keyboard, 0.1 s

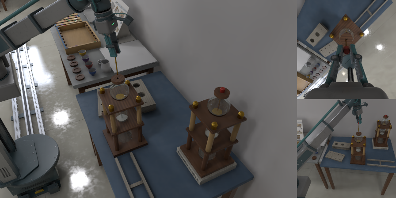R -132 492 824, 17 98 -6, -34 0 -94, 17. Camera 1011, 0 67 75, 100 1 0

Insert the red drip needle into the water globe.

> d1 f5 w1 k1 x4
